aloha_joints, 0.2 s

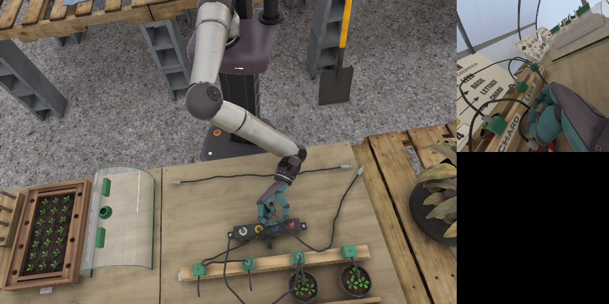R joints -11 93 46 84 23 -94 36, 611 303 75, 86 41 -29, 43 -90 1, 1, tips 18 34 106, 19 56 108, 7 45 63, -10 43 56, -22 42 51. Torso joints 829. Base. Camera 845 322 958, -44 -22 -87, -26 96 -11
[-0.188, 1.627, 0.808, 1.470, 0.406, -1.640, 0.631, 0.01, 0.018, 0.034, 0.106, 0.019, 0.056, 0.108, 0.007, 0.045, 0.063, -0.010, 0.043, 0.056, -0.022, 0.042, 0.051, 0.829, 0.000, 0.000, 0.000]

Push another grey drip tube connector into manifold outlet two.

[-0.201, 1.648, 0.787, 1.448, 0.387, -1.651, 0.645, 0.00, 0.019, 0.043, 0.102, 0.020, 0.048, 0.103, 0.007, 0.045, 0.063, -0.010, 0.043, 0.056, -0.021, 0.041, 0.051, 0.829, 0.000, 0.000, 0.000]
